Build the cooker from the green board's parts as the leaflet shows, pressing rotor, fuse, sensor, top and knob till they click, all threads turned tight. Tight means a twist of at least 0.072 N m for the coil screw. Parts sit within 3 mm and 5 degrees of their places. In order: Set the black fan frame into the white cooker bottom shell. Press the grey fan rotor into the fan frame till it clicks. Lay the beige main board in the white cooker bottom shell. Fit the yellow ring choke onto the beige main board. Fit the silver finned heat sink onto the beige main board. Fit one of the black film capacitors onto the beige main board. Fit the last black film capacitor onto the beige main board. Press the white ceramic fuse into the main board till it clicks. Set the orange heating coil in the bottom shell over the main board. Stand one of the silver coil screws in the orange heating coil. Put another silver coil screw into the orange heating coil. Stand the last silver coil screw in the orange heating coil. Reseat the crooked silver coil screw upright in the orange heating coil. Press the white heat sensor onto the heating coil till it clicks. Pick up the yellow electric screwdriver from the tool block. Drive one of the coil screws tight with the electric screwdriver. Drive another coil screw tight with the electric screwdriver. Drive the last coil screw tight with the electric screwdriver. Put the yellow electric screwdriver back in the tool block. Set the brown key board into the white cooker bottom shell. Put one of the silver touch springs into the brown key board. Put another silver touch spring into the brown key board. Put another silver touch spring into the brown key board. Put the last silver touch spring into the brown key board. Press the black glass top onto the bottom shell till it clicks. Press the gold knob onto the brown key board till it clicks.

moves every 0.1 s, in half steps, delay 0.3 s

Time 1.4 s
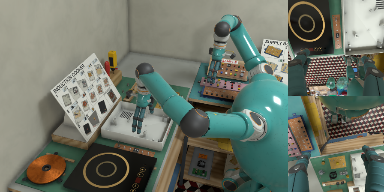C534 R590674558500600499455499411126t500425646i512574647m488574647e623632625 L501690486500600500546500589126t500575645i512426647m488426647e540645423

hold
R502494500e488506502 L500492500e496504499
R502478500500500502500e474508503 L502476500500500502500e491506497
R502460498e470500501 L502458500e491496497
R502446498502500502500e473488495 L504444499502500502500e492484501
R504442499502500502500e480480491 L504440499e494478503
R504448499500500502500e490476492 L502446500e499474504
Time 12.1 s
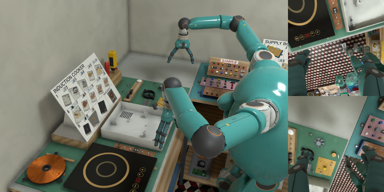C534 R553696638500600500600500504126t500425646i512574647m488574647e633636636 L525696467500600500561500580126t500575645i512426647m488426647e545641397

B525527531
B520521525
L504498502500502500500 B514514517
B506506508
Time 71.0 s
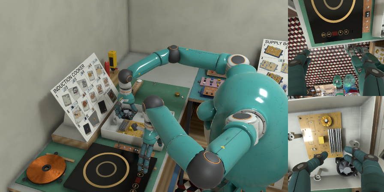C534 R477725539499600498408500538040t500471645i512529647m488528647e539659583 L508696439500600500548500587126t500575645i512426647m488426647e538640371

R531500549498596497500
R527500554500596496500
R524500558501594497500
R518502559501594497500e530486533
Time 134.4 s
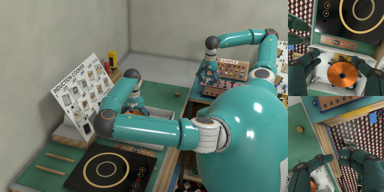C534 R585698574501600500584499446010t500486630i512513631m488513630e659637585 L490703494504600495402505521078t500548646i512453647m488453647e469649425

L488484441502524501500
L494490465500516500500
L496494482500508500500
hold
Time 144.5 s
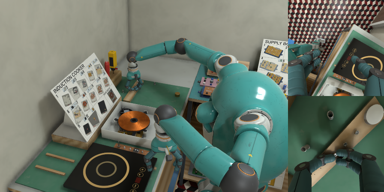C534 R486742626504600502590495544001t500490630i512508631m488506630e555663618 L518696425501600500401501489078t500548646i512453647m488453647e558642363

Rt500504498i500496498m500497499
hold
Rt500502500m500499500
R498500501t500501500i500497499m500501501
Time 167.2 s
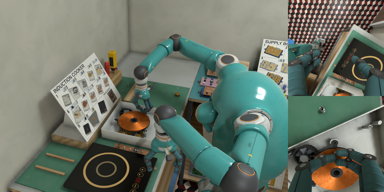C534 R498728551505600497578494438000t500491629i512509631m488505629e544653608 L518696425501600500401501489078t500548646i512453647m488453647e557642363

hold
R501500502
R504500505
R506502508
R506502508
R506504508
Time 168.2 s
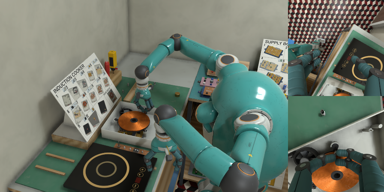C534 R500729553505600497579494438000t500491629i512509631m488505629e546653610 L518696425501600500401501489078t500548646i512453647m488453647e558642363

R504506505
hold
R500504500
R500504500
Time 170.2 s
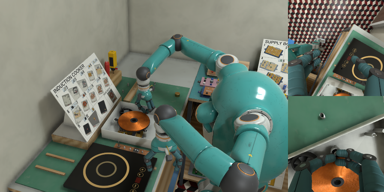C534 R501732555505600497579494438000t500491629i512508630m488505629e547654611 L518696425501600500401501489078t500548646i512453647m488453647e558642363

hold
R500498500
hold
hold
hold
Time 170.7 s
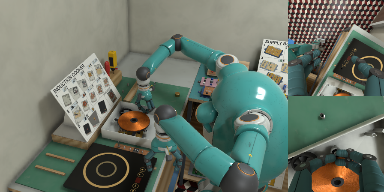C534 R501732555505600497579494438000t500491629i512508630m488505629e547654611 L518696425501600500401501489078t500548646i512453647m488453647e558642363

R499500498
R499502498
hold
R500502500
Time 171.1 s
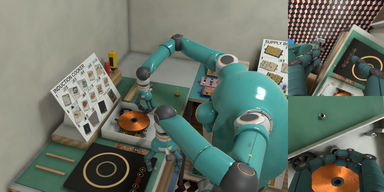C534 R501732555505600497579494438000t500491629i512508630m488505629e547654611 L518696425501600500401501489078t500548646i512453647m488453647e558642363

R500502500
R500504500
hold
R500500500
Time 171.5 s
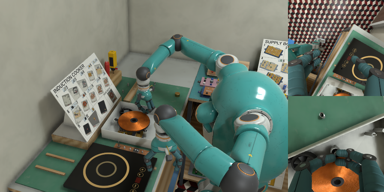C534 R501732555505600497578494438000t500491629i512508630m488505629e547654611 L518696425501600500401501489078t500548646i512453647m488453647e558642363

hold
hold
hold
hold
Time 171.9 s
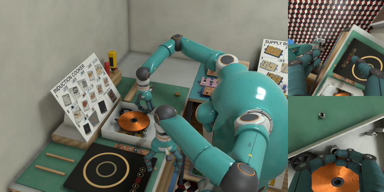C534 R501732555505600497579494438000t500491629i512508630m488505629e547655611 L518696425501600500401501489078t500548646i512453647m488453647e557642363

hold
R503498501
hold
hold
hold
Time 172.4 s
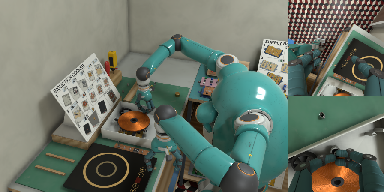C534 R501732555505600497579494438000t500491629i512508630m488505629e547654611 L518696425501600500401501489078t500548646i512453647m488453647e558642363

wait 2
R500502500
hold
R500502500
R500502500
hold
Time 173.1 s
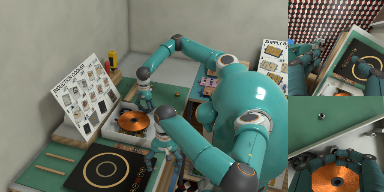C534 R501732555505600497579494438000t500491629i512508630m488505629e547654611 L518696425501600500401501489078t500548646i512453647m488453647e558642363

R500500500
hold
hold
hold
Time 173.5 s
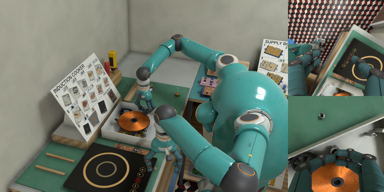C534 R501732555505600497579494438000t500491629i512508630m488505629e547654611 L518696425501600500401501489078t500548646i512453647m488453647e558642363

hold
hold
hold
R500498500
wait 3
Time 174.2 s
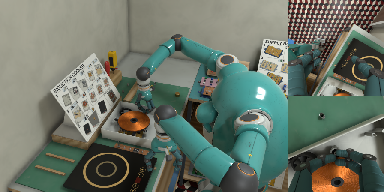C534 R501732555505600497579494438000t500491629i512508630m488505629e547654611 L518696425501600500401501489078t500548646i512453647m488453647e558642363

hold
R500502500
hold
R500502500
R500502500
R500504500
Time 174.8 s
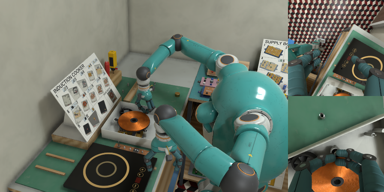C534 R501732555505600497579494438000t500491629i512508630m488505629e547654611 L518696425501600500401501489078t500548646i512453647m488453647e558642363

hold
R500500500
Ri500496499
hold
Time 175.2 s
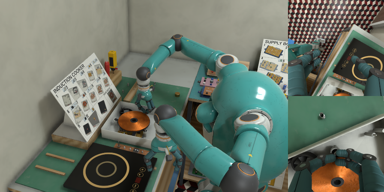C534 R501732555505600497578494438000t500491629i512508630m488505629e547655611 L518696425501600500401501489078t500548646i512453647m488453647e558642363

hold
hold
hold
Rt500501499i500498499
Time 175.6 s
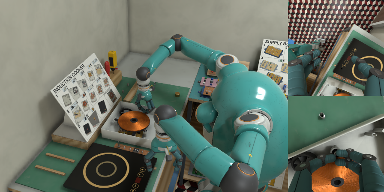C534 R501732555505600497579494438000t500491629i512508630m488505629e547655611 L518696425501600500401501489078t500548646i512453647m488453647e557642363

Rt500501500i500499500
Rt500499500i500501500m500501500
Rt500497500i500503500m500503500
Rt500496500i500504500m500505500
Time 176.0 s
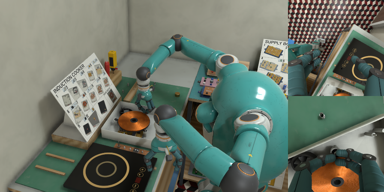C534 R501732555505600497579494438000t500490629i512508630m488505629e547655611 L518696425501600500401501489078t500548646i512453647m488453647e558642363

Rt500494500i500506500m500508501
Rm500507501
hold
Rt500499500m500503501
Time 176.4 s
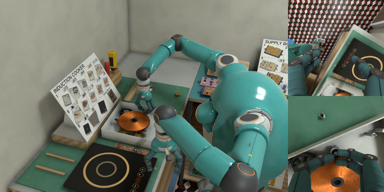C534 R501732555505600497578494438005t500487630i512511630m488508629e547655611 L518696425501600500401501489078t500548646i512453647m488453647e558642363

hold
R500498500
R500494500
R500490500
R500486500
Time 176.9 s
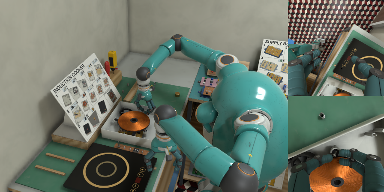C534 R501732555505600497578494438014t500484630i512515631m488514630e547655611 L518696425501600500401501489078t500548646i512453647m488453647e558642363

R499478509
R495464528500502500500
R490460558500508500500
R487470592500514500500
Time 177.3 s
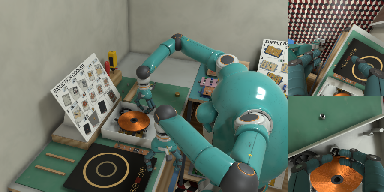C534 R501730555505600497579494438014t500484630i512515631m488514630e548654611 L518696425501600500401501489078t500548646i512453647m488453647e558642363

R483480614500518500500
R479484621502520499500
R478484624503520501500
R480486623501518502500
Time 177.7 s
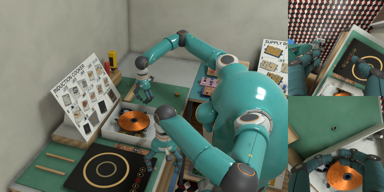C534 R499723570504600496574494433014t500484630i512515631m488514630e554650616 L518696425501600500401501489078t500548646i512453647m488453647e558642363

R480486623500518500500
R479484621500518500500e513494505
R479484621503518501500e503496501
R480484623503518501500e495502498
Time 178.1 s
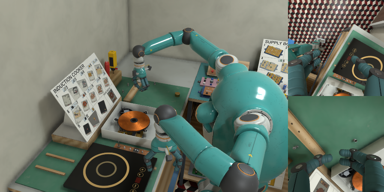C534 R494719600504600496562494422014t500484630i512515631m488514630e564649622 L518696425501600500401501489078t500548646i512453647m488453647e558642363

R481494621500518500500
R479508620500520500500
R482536601503516501500
R490574563503508501500
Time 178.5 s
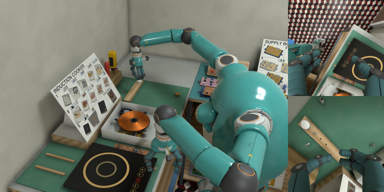C534 R490716623503600495553494415014t500484630i512515631m488514630e564649622 L518696425501600500401501489078t500548646i512453647m488453647e557642363

R493592531
R496584510
R499560503
R500534500
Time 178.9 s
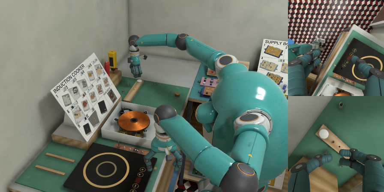C534 R487727640503600495545494411014t500484630i512515631m488514630e556656618 L518696425501600500401501489078t500548646i512453647m488453647e557642363

R500516500
R499508498
hold
R500502500
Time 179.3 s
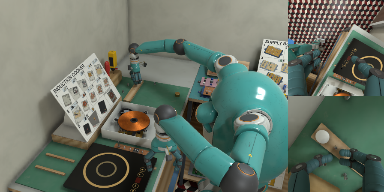C534 R487738641502600495545495411014t500484630i512515631m488514630e554664617 L518696425501600500401501489078t500548646i512453647m488453647e558642363

R500502500
hold
hold
hold
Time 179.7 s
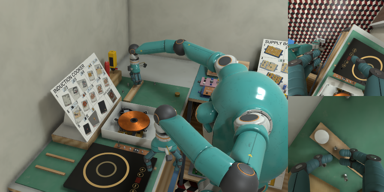C534 R487739641502600496545495411014t500484630i512515631m488514630e554664617 L518696425501600500401501489078t500548646i512453647m488453647e557642363

R502500499
R505502502
R508506503
R510506502
R510506502
R506508504
